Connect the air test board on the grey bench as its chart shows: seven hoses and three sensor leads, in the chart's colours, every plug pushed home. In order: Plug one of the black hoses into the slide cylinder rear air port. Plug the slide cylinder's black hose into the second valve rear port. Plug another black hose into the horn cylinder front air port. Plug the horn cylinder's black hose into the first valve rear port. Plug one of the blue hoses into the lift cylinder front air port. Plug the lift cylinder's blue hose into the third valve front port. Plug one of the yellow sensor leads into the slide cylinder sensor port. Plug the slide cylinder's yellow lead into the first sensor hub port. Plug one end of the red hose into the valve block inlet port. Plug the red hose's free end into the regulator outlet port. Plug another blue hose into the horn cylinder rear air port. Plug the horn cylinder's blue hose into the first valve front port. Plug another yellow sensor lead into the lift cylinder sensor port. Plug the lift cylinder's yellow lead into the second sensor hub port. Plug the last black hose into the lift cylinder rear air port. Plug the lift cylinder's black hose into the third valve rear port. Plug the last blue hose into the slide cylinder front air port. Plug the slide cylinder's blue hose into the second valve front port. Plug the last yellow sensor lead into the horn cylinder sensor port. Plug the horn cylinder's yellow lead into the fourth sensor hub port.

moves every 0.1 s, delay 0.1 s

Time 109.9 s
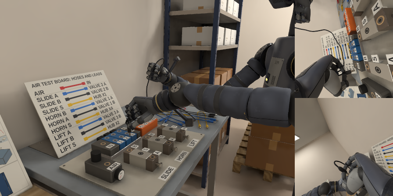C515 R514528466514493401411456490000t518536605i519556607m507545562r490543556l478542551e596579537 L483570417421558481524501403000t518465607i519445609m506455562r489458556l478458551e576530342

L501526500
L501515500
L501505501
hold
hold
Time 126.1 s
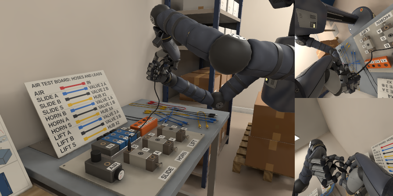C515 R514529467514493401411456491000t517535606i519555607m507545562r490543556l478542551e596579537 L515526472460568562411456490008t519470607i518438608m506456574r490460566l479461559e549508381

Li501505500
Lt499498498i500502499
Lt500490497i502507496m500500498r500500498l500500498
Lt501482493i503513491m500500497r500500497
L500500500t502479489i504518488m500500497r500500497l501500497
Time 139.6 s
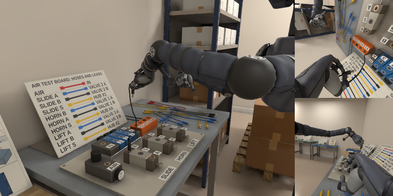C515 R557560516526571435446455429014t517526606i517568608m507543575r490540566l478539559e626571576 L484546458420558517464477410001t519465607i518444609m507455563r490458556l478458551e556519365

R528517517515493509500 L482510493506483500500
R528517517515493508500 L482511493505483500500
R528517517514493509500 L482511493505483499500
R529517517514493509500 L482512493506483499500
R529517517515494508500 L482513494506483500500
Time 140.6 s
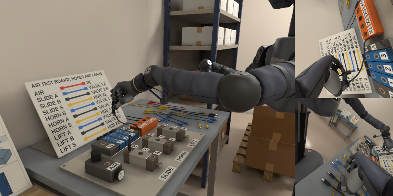C515 R588581538505599489478491403014t517526606i517568608m507543575r490540566l478539559e660557589 L465564450423561480522496403001t519465607i518444609m507455563r490458556l478458551e553530372

R512532507506498503500 L499531499
R504529502502499501500 L501527500
R500517500 L501516500
R500505500
hold
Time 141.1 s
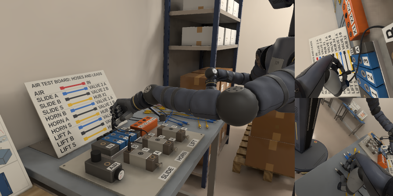C515 R594595541500600500482500402014t517526606i517568608m507543575r490540566l478539559e669559586 L465579449424561478524496403001t519465607i518444609m507455563r490458556l478458551e554538373

hold
R500500500
hold
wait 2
L499499499
hold
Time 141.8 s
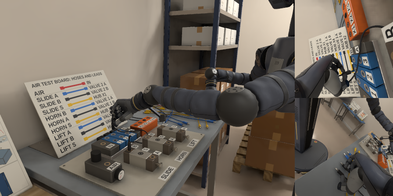C515 R594595541500600500482500402014t517526606i517568608m507543575r490540566l478539559e669559586 L465579449424561478524496403001t519465607i518444609m507455563r490458556l478458551e554538373

L500500500
hold
R500502500500502500500 L501501500501500501500
R500506500500505500500 L501502500500500502500
R500508500500507500500 L501502500499500503500
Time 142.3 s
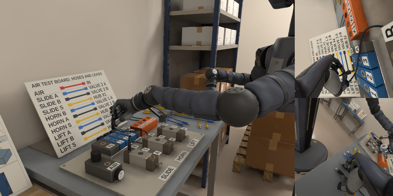C515 R594596541500600500480500402014t517526606i517568608m507543575r490540566l478539559e670560585 L465580449423560479524497403001t519465607i518444609m507455563r490458556l478458551e554538373

R500509501500507500500 L501502501500500504500
R500509501501507501500 L501503500500500503500
R500509501501508501500 L501504499499500503500
R501509503500506500500 L501505499e501503500
R503508507500503500500 L501507500500500501500e501502500
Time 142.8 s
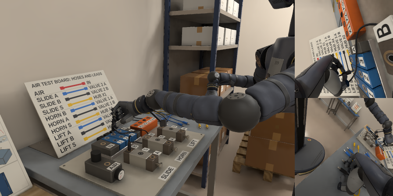C515 R594601542500600500466500406014t517526606i517568608m507543575r490540566l478539559e675562582 L465581449420555478525497403001t519465607i518444609m507455563r490458556l478458551e555541373

R504506510 L500505500
R505503513
R501495503500501500500 L500503499
R494485484500503500500
R488482471501504500500
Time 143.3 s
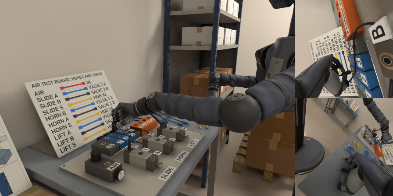C515 R595601545499600500464500407014t517526606i517568608m507543575r490540566l478539559e678562580 L465582449419555478525497403001t519465607i518444609m507455563r490458556l478458551e555542373

R487486467500505500500
R490492475500504500500
R496497489500502500500
hold
R500500499
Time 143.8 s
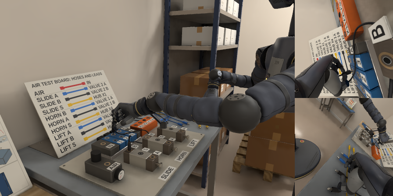C515 R590596533500600501458501409014t517526606i517568608m507543575r490540566l478539559e670563583 L465582449419555478525498403001t519465607i518444609m507455563r490458556l478458551e555542373

hold
hold
hold
R500508500 L500506499
R500515501 L500509499
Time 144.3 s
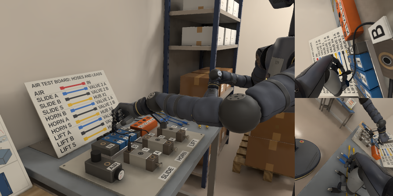C515 R590596533500600501458500409014t517526606i517568608m507543575r490540566l478539559e670563583 L465582449419554478525498403001t519465607i518444609m507455563r490458556l478458551e555542373

R500517501499501500500 L501511498
R499516500 L500512498
R499510499 L500514497
R499504500 L500516496
L500518495
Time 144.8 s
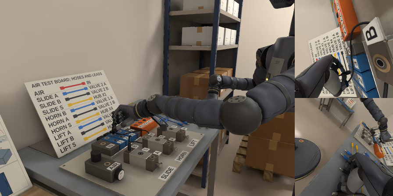C515 R591604533500600499457499410014t517526606i517567607m507543575r490540566l478539559e672566580 L465584449419554479524498403000t517465606i518444610m507455563r490458556l478458551e556544373

L500519495
hold
hold
Rt500504500i500496501 L500508497
L500503498
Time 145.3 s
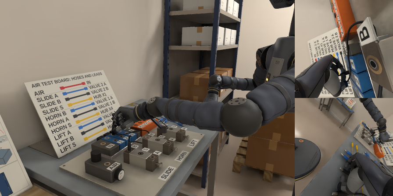C515 R591604533499600499457499410014t517526606i517567607m507543575r490540566l478539559e672566580 L465586449419554479524499403000t515464606i518443610m507455563r490458556l478458551e556545373

Rt500504500i500495500 L500499500
Rt500503500i500495500 L500497501
Ri500495500 L500497501
Rt500502500
Rt500502500i500496500
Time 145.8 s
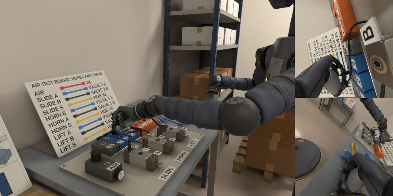C515 R590604533500600499457499410005t517532606i518560607m507543575r490540566l478539559e672566580 L465586449419555478525497403000t517464606i518444610m507455563r490458556l478458551e556544373

Rt500503500i500496500
Rt500503500i500496500
Rt501500500i500499500
Rt501508496i501493496m500500498r500500498l501500499 L501500500
Rt502515491i503486491m500500497r500500497l501500497 L501501500t503479486r499499500
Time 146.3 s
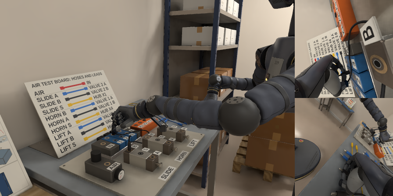C515 R590604533500600499457499410002t517533607i518558608m507543575r490540566l478539559e672566580 L465586449419555478525497403000t517464606i518444610m507455563r490458556l478458551e556544373

Rt503520488i504482488m500500497 L501502500t502485491i503515488m500501503r500500502l500501501
Ri504483489m500500497r500500497 Lt501498497i501501495m500501506r500501504l501502505
Rt503519489i504482488m500500497r500500497l501500498 Lt500506501i499492498m500501510r500502508l501503506
Rm500500497l501501498 Lt501508502i499491498m500501509r500501505l501501507
R500500500t502518490m500500497r500500497l500501498 Lt501509503i498491500
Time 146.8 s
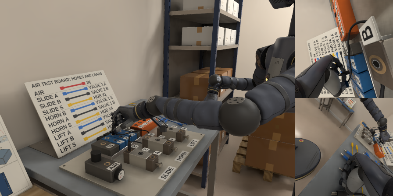C515 R590604533500600500457500410000t518536605i519556607m507543570r490540562l479539555e672566580 L465586449419555478525498403004t517467606i518440607m507456571r490459562l479461556e556544373

Rm500500497l500500498 Lt501506500i499497500r500500502
Rm500500497r500501497l500500498 Lr500500502l500500501
R500497500 L500500500500500499500r500500502
R500483500m500500497r500501498l500501498 L503498501502500495500r500500502
R498470501 L507496502503500490500t500499500
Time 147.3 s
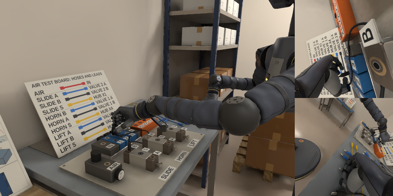C515 R590602533500600500457500410000t517536605i519556607m507543565r490541558l479540552e672565581 L465586450420556478524497403013t518474606i517434607m507457574r490459565l479461559e556544374

R493463503499500502500m500501498r499501498 L509495502504500487500
R488461506498500505500 L509494502504500486500
R483463511498500508500 L509491503504500485500t500499500
R479465513497500510500m500501499r500502499l500501500 L510487506504500484500t500499500
R478466514497500511500e488501502 L512477510505500483500t500499500
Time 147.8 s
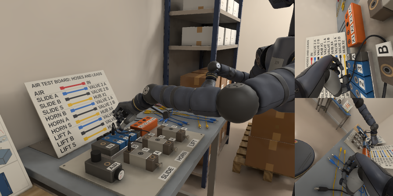C515 R584582537490599497458493410000t517536605i519556607m507544563r490542556l478541551e667560586 L471583451437576483524498403012t518472606i517434607m507457574r490459566l479461559e553535373

R477467514497500511500 L514469511506502483500t500501500i500499500
R477468514497500511500 L516467506507508487500t500501500
R477467513497500511500 L517470500508513492500
R476468513497500511500 L516472496508515495500
R475469514497500511500 L515475494508516496500e506497487
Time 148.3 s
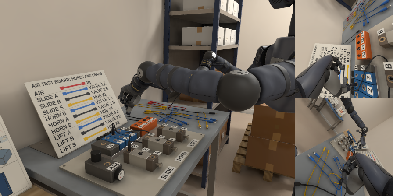C515 R570563544469595491461479410000t517536605i519556607m507545562r490543556l478542551e659560588 L480567455455589500510505401013t518473606i517434607m507457574r490459566l479461559e553528372

R475471516497500511500 L515478495508517497500
R474472517497500511500 L515479496508516497500
R473473517497500511500 L516484496508516497500
R471474517497500511500 L517488497509516497500
R470475517497500511500 L519492498509516497500
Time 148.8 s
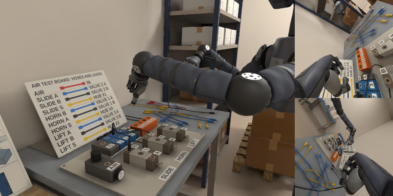C515 R555547553451586486466467412000t517536605i519556607m507545562r490543556l478542551e649557590 L489556453464590526480520404013t518473606i517433607m507457574r490459566l479461559e556529366

R470476518497501511500 L519495499508517497500
R471477519497501511500 L520497500508517497500
R471477519497500511500 L521498502508516497500
R471475518497500512500 L521499502508516497500
R472473517497500512500 L520499501508516497500
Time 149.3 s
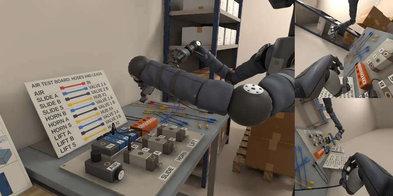C515 R538533564434573481475455414000t517536605i519556607m507545562r490543556l478542551e635556589 L501553454481585549453536419013t518473606i517433607m507457574r490459566l479461559e557535366

R475470516498501512500 L520499501508516497500e498506506
R478468514498501512500 L520498501508517498500
R482465512497500512500 L521498502508517498500
R485463510497500512500 L521499502507516497500
R487461508497501511500 L521498502507516497500
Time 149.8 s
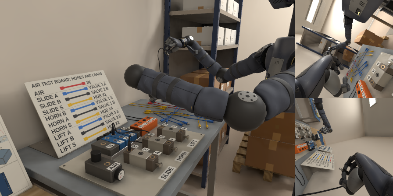C515 R525515571420555478486446417000t517536605i519556607m507545562r490543556l478542551e620553586 L513552456503576565433550444013t518473606i517433607m507457574r490459566l479461559e556539369

R489460507497501511500 L520499502508517497500
R491459506497500511500 L520498502508517497500
R492459506497500511500 L520498503508516497500e496504512
R492459506497500512500 L521499503508516497500
R491459505497500512500 L521499502508517498500
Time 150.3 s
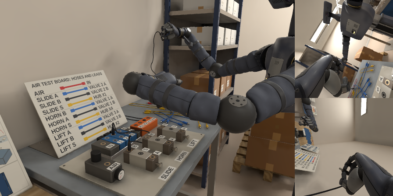C515 R519491575410536475498440420000t517536605i519556607m507545562r490543556l478542551e608544584 L526550457528565571423560476013t518473606i517433607m507457574r490459566l479461559e554543376

R491459505497501511500 L520498503508517498500
R491460505497501511500t503518491i504481487 L519498503507516497500
R492460506497500511500 L517499503506513497500
R492460506497500511500 L513499502505510498500
R492464504497500510500 L508499501503506499500
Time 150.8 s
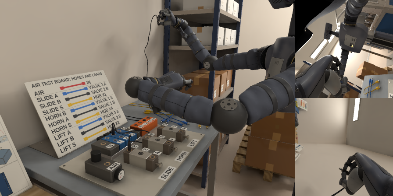C515 R513468578405515474511436424000t517536605i519556607m507545562r490543556l478542551e598533580 L537549458550553568424564506013t518473606i517433607m507457574r490459566l479461559e553548383

R494471503498501508500
R497484502 L500500500
hold
R500500500
R500500500
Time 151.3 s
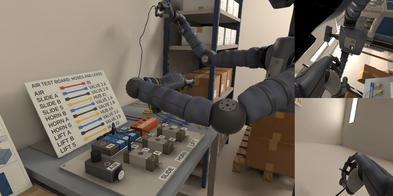C515 R511458580404506474516436425000t517536605i519556607m507545562r490543556l478542551e593524577 L538549458553552567424565510013t518473606i517433607m507457574r490459566l479461559e553548385

hold
hold
hold
hold
hold
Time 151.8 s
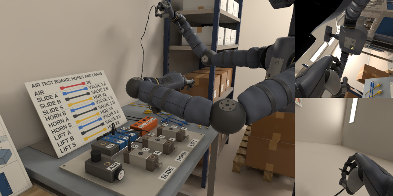C515 R511458580404506474516436425000t517536605i519556607m507545562r490543556l478542551e593524577 L538549458553552567424565510013t518473606i517433607m507457574r490459566l479461559e553548385

hold
hold
hold
hold
hold
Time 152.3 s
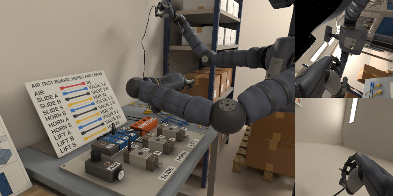C515 R511458580404506474516436425000t517536605i519556607m507545562r490543556l478542551e593524577 L538549458553552567424565510013t518473606i517433607m507457574r490459566l479461559e553548385

hold
hold
hold
hold
hold
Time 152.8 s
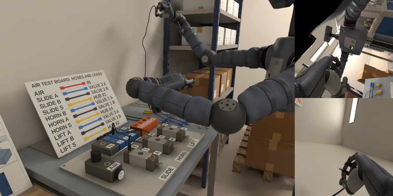C515 R511458580404506474516436425000t517536605i519556607m507545562r490543556l478542551e593524577 L538549458553552567424565510013t518473606i517433607m507457574r490459566l479461559e553548385

hold
hold
hold
hold
hold
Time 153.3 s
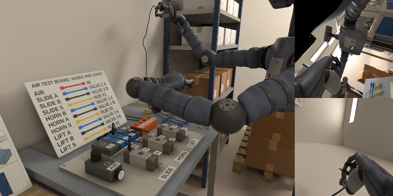C515 R511458580404506474516436425000t517536605i519556607m507545562r490543556l478542551e593524577 L538549458553552567424565510013t518473606i517433607m507457574r490459566l479461559e553548385

hold
hold
hold
hold
hold
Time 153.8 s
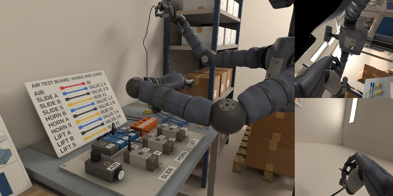C515 R511458580404506474516436425000t517536605i519556607m507545562r490543556l478542551e593524577 L538549458553552567424565510013t518473606i517433607m507457574r490459566l479461559e553548385

Rt504518491i504481486
hold
hold
hold
hold
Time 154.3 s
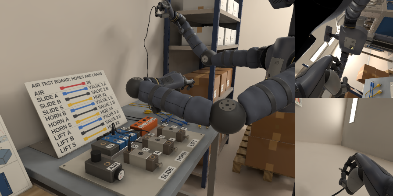C515 R511458580404506474516436425000t518536606i519556607m507545562r490543556l478542551e593524577 L538549458553552567424565510013t518473606i517433607m507457574r490459566l479461559e553548385

hold
hold
hold
hold
hold
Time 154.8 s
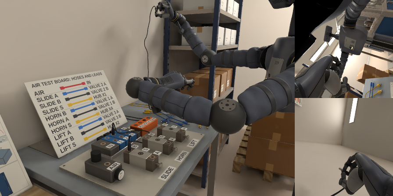C515 R511458580404506474516436425000t518536606i519556607m507545562r490543556l478542551e593524577 L538549458553552567424565510013t518473606i517433607m507457574r490459566l479461559e553548385

hold
hold
hold
hold
hold
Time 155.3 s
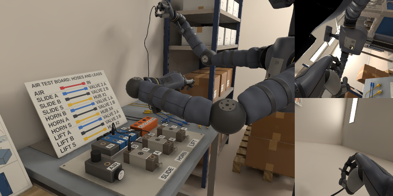C515 R511458580404506474516436425000t518536606i519556607m507545562r490543556l478542551e593524577 L538549458553552567424565510013t518473606i517433607m507457574r490459566l479461559e553548385

hold
hold
hold
hold
hold
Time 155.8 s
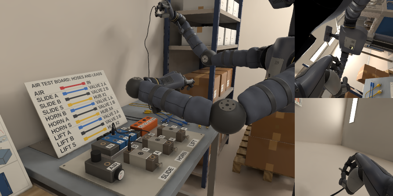C515 R511458580404506474516436425000t518536606i519556607m507545562r490543556l478542551e593524577 L538549458553552567424565510013t518473606i517433607m507457574r490459566l479461559e553548385

hold
hold
hold
hold
hold
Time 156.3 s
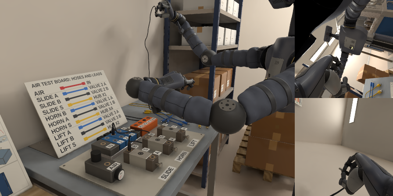C515 R511458580404506474516436425000t518536606i519556607m507545562r490543556l478542551e593524577 L538549458553552567424565510013t518473606i517433607m507457574r490459566l479461559e553548385

hold
hold
hold
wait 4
Re504500503
R501499499
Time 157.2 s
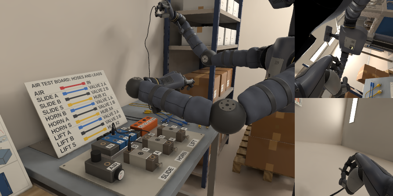C515 R511458580404506474516436425000t518536606i519556607m507545562r490543556l478542551e593524577 L538549458553552567424565510013t518473606i517433607m507457574r490459566l479461559e553548385

R502496497500499501500e504498504
R502494495e507496507
R502493494500499500500e512493511
R502495494500499500500e515491514
R502497497500499500500e518491514
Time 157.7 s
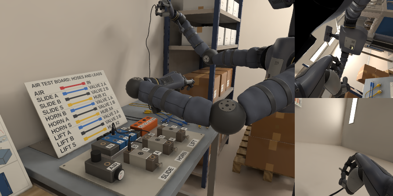C515 R511456578404506473517436425000t518536606i519556607m507545562r490543556l478542551e597522581 L538549458553552567424565510013t518473606i517433607m507457574r490459566l479461559e553548385

R500501500e517491513
R499504503e516493511
R498506506500501500500e513495509
R499505507e511496507 Le500500500
R500504505500501500500e509496505
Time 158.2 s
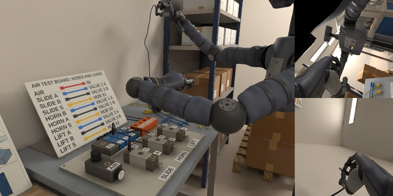C515 R511457578404506473517436425000t518536606i519556607m507545562r490543556l478542551e606518587 L538549458553552567424565510013t518473606i517433607m507457574r490459566l479461559e553548385

hold
hold
R500500499
hold
hold
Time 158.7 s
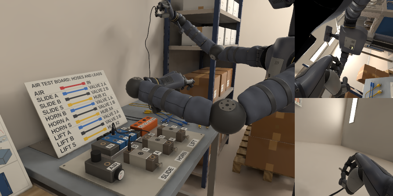C515 R511458580404506474517436425000t518536606i519556607m507545562r490543556l478542551e608517588 L538549458553552567424565510013t518473606i517433607m507457574r490459566l479461559e553548385

hold
R518507493e514518508 Le500499500
R537513485e531531515
R545515483e538532515
R545515483e539527512
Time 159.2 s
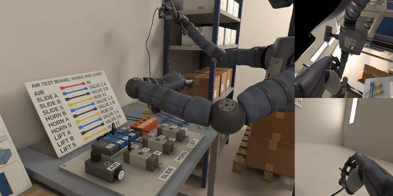C515 R518461576404506474516436425000t518536606i519556607m507545562r490543556l478542551e615524592 L538549458553552567424565510013t518473606i517433607m507457574r490459566l479461559e553548385

R543515482e536529507
R542516481e534527504
R542516482e534525502
R543515483e535523500
R544515483e534524497
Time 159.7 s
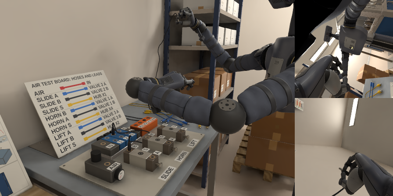C515 R542469566403506474516436425000t518536606i519556607m507545562r490543556l478542551e635539596 L538549458553552567424565510013t518473606i517433607m507457574r490459566l479461559e553548385

R544515482e531525494
R543516482e525529490
R541516483e522529488
R533512487
R524510491
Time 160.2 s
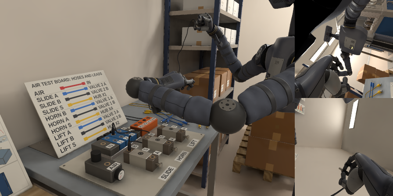C515 R566478557404505474516436425000t518536606i519556607m507545562r490543556l478542551e651554591 L538549458553552567424565510013t518473606i517433607m507457574r490459566l479461559e553548385

R513515495
R503522498
R499525496t501518490i504481485
R498524492500499500500e505520486
R496524486500497500500e503517487
